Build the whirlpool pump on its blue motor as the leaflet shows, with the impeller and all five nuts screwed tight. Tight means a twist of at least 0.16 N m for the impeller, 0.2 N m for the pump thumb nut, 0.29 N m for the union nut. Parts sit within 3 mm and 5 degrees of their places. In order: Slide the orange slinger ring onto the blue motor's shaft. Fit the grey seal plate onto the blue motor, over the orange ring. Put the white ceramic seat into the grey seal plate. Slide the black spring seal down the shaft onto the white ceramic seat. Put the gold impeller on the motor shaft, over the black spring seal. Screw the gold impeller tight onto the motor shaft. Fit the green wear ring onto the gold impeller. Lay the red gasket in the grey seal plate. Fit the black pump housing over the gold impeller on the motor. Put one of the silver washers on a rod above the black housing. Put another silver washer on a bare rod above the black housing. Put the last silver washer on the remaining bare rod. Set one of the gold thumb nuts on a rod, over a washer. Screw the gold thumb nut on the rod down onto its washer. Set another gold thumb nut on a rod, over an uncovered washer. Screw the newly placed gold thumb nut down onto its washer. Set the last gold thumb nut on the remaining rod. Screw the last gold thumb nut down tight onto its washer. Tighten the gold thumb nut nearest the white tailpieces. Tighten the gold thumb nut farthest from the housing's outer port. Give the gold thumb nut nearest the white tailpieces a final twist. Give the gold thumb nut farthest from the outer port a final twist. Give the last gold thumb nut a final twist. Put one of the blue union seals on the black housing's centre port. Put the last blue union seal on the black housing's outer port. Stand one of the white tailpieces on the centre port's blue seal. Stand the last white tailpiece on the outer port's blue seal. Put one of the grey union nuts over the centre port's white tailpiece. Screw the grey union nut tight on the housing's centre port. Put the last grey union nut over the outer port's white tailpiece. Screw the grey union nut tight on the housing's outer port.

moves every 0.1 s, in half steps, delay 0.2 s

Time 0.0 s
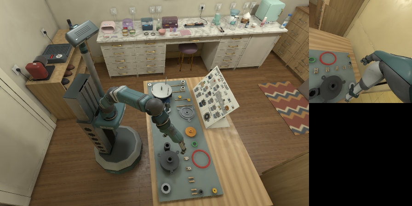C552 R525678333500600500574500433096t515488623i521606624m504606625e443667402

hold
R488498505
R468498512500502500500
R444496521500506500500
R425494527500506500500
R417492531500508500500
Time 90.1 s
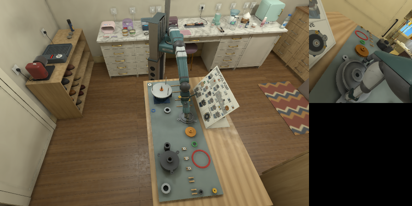C552 R566752422517599497485500401072t516488622i515607623m507544570e551670535

Rm500500503
Rt499511502i500489502m500500502
Rt499507501i500488502
Rt500502501
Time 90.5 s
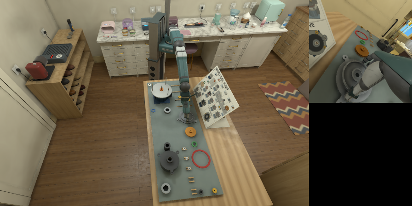C552 R566752422517599497485500401072t516488623i515606623m506544573e551670535

R500500500t500511503i500489503
Rt500522504i500481503m500500497
Rt501532504i501473503
Rt501530503m500500497
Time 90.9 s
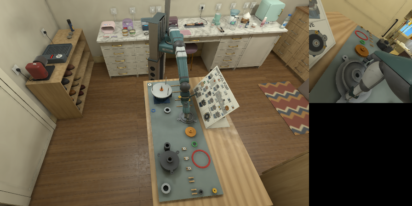C552 R566752422517599497485500401068t515489623i515600624m506544574e551670535

Ri501472502m500500497
Rt502528503m500500497
Rm500500497
hold
R500498500m500500497
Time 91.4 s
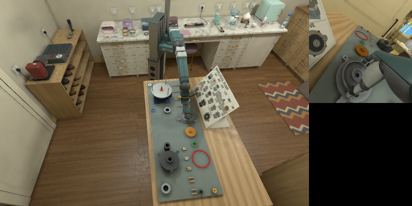C552 R566751422517599498485500401065t515491624i515600625m507544568e551670535

R500492500
R500484500
R499478501m500501497
R499468501
R499450499
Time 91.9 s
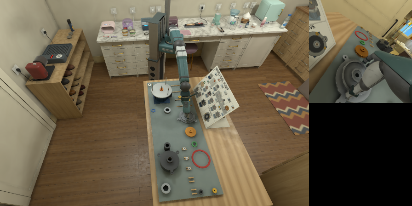C552 R566750422517599497485500401065t516491624i515600625m507544565e551668535

R499430499
R500410500
R499396501
R498392504
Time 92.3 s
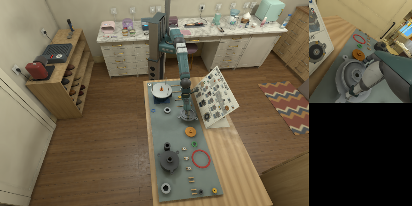C552 R566740422517599497485500401066t516491624i515600625m507545563e551661536

R491394511
R478400520500502500500
R460414536500506500500
R443434553501508501500
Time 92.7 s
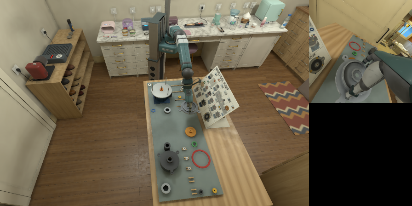C552 R565717423517599497485500401066t516491624i515599625m507545563e550649540

R431454564501508501500
R422474569501510501500
R419486572503512500500
R419488572503512500500
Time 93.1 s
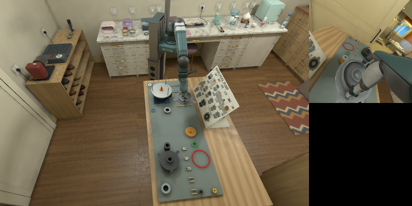C552 R553702433516599496480499402066t516491624i515599625m507545563e546630550

R419488572501512501500
R419490572501512501500
R418490573501514501500
R418492573501514501500t500529503i501473502
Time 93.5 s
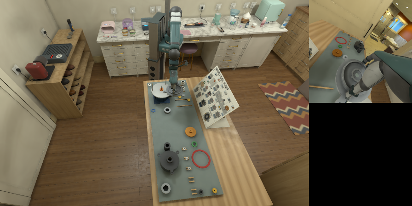C552 R538700447516599495472500404066t516491624i515599625m507545563e540616562

R421496570503514500500
R425504564503514500500
R443516548501510501500
R472528522501504501500
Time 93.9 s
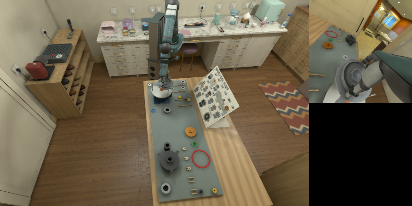C552 R519698464514599493461499408066t516491624i515600625m507545563e536608573

R491526505
R496514498
hold
R499498501
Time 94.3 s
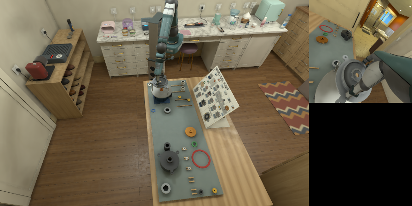C552 R512702470513599493457500410066t516491624i515600625m507545563e533607575

hold
hold
R507498507501498501500
R516498515503496500500
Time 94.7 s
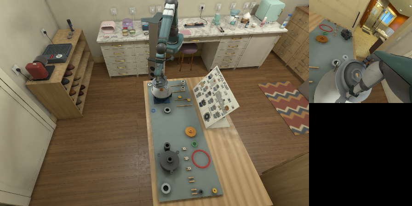C552 R512703470513599494457500410066t516491624i515600625m507545563e533607575

R517502517503496500500
R515506514501496501500
hold
R503500503
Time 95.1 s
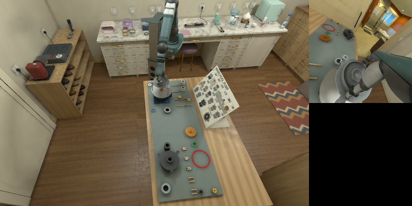C552 R515704473513599495459501409066t516491624i515600625m507545563e534606576

hold
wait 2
R501500499
R503502500
R501502501
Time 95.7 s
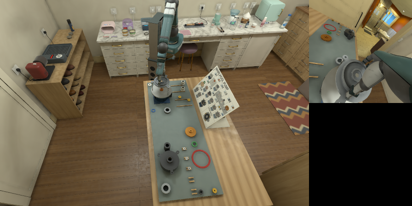C552 R515704474513599496460501409066t516492624i515600625m507545563e535606577

R500502503
R497502503
R497500500
R500500497
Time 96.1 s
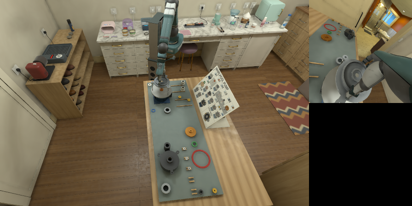C552 R515705474513599496460501409066t516492624i515600625m507545563e535606577

R500500497
R501500499
R503500503
R501502504
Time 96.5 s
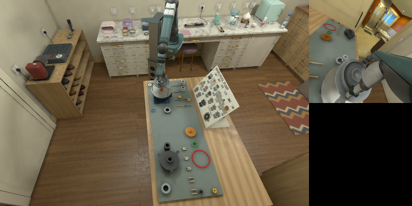C552 R515705473513599496460501409066t516492624i515600625m507545563e534606576

hold
R497502500
hold
R499502499
hold
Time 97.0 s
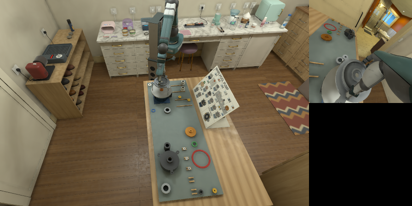C552 R515706474513599495460501409066t516492624i515600625m507545563e534606576

R500502500
hold
hold
R500500500
hold
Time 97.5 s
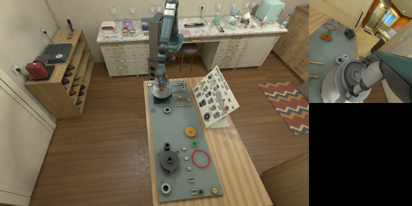C552 R515706474513599495460501409066t516492624i516600625m507545563e534606576

hold
R499502501
R499506501
R499508501
R499510501
R499510501
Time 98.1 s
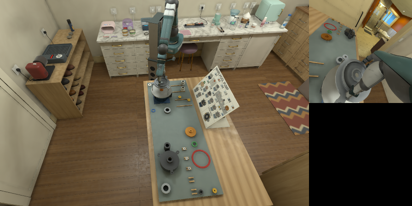C552 R515707474513599496460501409066t516492624i516600625m507545563e534607576

R500510500
R500510500
R499510501
R499508501
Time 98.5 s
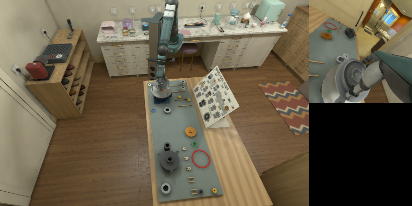C552 R515709474513599496460501409066t516492624i515600625m507545563e534607575

R499510501
R499512501
R499512501t499530503i500474502
R499510501
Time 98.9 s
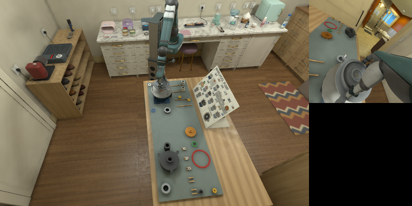C552 R516712474513599495460501409066t516492624i516600625m507545563e534608573

R499510501
R499510501
R499510501
R499508501
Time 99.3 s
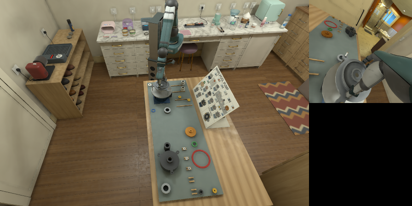C552 R515714474513599496460501409066t516492624i516600625m507545563e534609572

R500508500
R500510500
R497510500
R497510500
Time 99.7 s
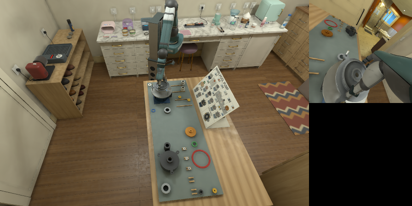C552 R515716474513599496460501409066t515492624i515600625m507545563e533610571

R499508501
R499508501
R499510501
R499510501
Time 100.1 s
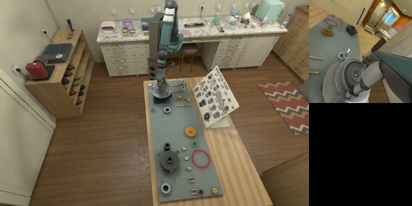C552 R515719474513599496460501409066t515492624i515600625m507545563e533611570

R499510501
R499510501
R499510501
R499510501
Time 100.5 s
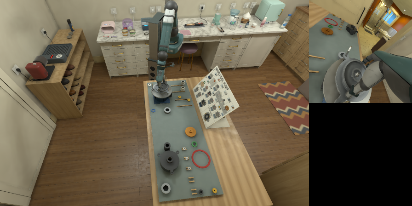C552 R515721474513599495460501409066t515492624i515600625m507545563e533612569

R499508501
R499508501
R499510499
R499510499
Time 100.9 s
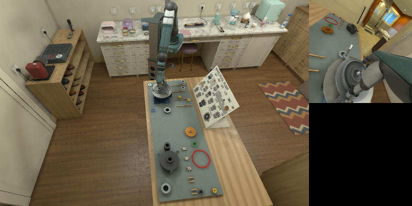C552 R515724474513599496460501409066t515492624i515600625m507545563e532613568

R499510501
R499506501
hold
R499500501
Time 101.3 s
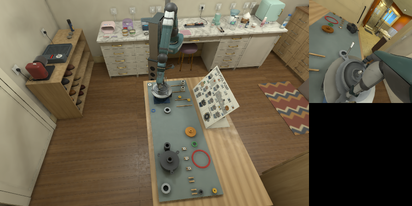C552 R516726474513599495460501409066t515492624i515600625m507545563e532614566

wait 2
R499502501t500515503i500487502
Rt499500500i500499500
Rt500498500i500502500
Rt500497499i500504500
Rt500498499i500505499m500499503
R500500500m500499506
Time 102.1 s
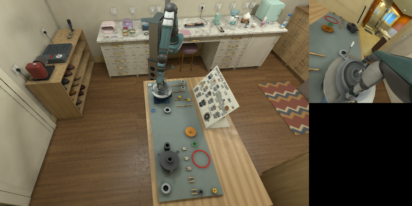C552 R515727474513599495460501409070t516489623i516603624m507545563e532614566

Rt499499500
Rm500500506
Ri500499500m500500506
hold
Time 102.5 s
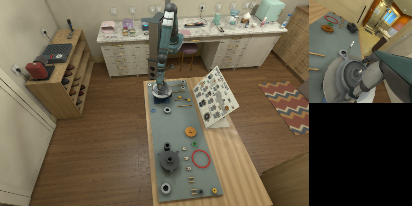C552 R515727474513599496459501409073t515488623i516607623m507544568e532614566

hold
hold
hold
hold
hold
Rm500500501
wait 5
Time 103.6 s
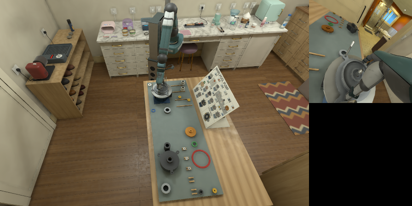C552 R515727474513599496460501409072t515488623i516606623m507544575e532614566

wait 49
R500484500
R500464500
R500448500
R500440500
R500444500
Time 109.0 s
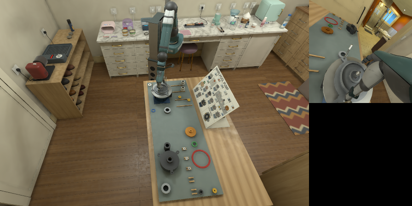C552 R515723474513599496460501409072t515488623i516606623m507544575e532612568

R500454500
R500472500
hold
hold
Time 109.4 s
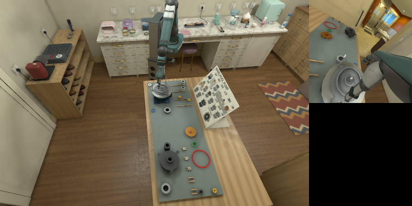C552 R515710474513599495459501409072t515488623i516606623m507544575e534608574

hold
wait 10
R492488512500502500500t500515502i499484501
R480482529501504501500t500517500i499481497
R464494553501506501500t500514498i500483494
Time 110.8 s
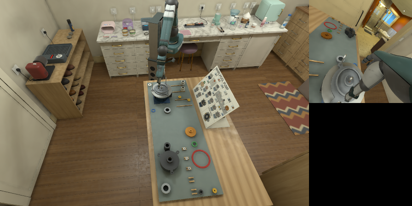C552 R515710474513599496460501409072t515488623i516606623m507544575e534608574

R452510572501510501500t500509493i501486484
R444522582501512501500t500511486i501489487
R441528582500512503500t501510485i501492491
R443534580501514504500t501510489i500498497
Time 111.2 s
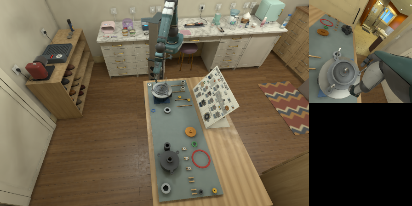C552 R508709484511599495455501411042t515506622i515582617m507544575e533604581

R444540579503514503500t500504495i500498499
R449554572503514503500t500503498
R454568562503512503500
R465582548501508501500t500504499i500496499m500500498
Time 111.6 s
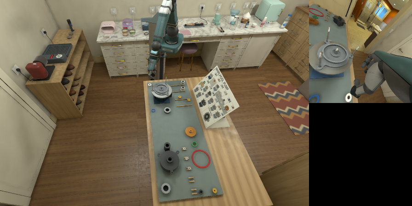C552 R498715499509599494447500415027t516517607i516575608m507544575e530602587

R475592533501506501500t500501500i500500501m499500500
R486594518i500501500
R493586507m500500501
R497566503
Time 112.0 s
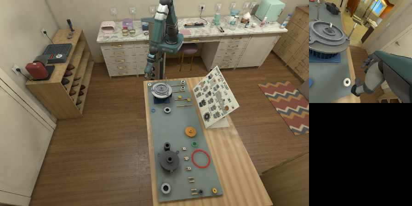C552 R490731511508600495441500419023t516520606i517572607m507544574e523607580

R500542503
R500520503
hold
R499500499
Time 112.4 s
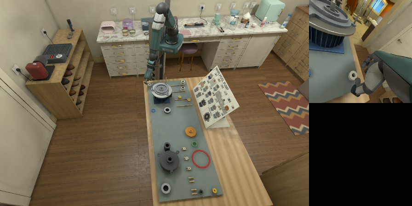C552 R489748513507600495440501420024t516520606i516574607m506544574e517615571

hold
R500500500
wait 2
R504518496
R509534492500498500500
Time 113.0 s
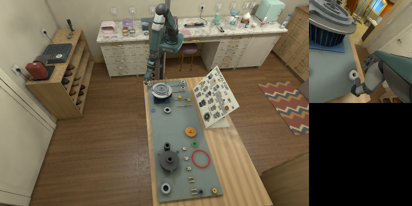C552 R488749513507600495440500420024t516520606i516574607m506544574e516616570

R507534493
R504524499
R503512500
hold
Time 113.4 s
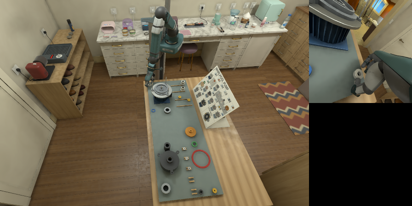C552 R490755512507600495441501419024t516520606i516574607m506544574e515620566

hold
R500500500
Rt501504500i501495500
hold
Rt501505500
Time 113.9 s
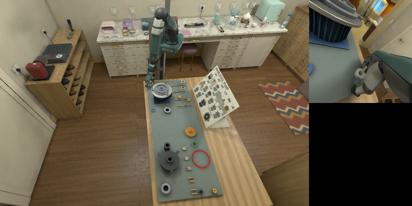C552 R490756512507600495441500419024t516520606i516574607m506544574e514621565

Ri500495500
Ri500495500
Rt500502500i500495500
Rt500499500i500499500
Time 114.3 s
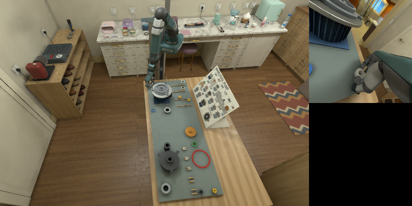C552 R490756512507600495441500419017t517524606i517569607m506544574e514621565

Rt500503498i501497498m500500498
Rt500506498i501494497m500500497
Rt500508497i501493496m500500497
Rt500508497i501490496m500500497
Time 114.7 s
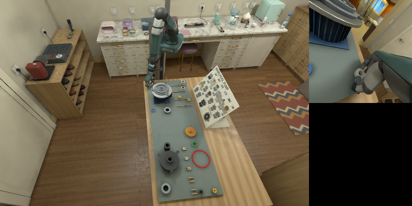C552 R490756512507600495441500419015t517525606i517566608m506544574e514621565

Rt500506498i501493498m500500497
Rt500504499i501495499m500500497
Rm500500497
Rm500500497
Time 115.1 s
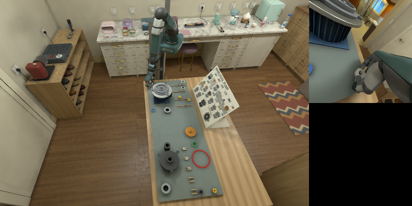C552 R490756512507600495441500419014t517526607i517566608m506544569e514621565

Rm500500497
hold
Rm500500497
hold
hold
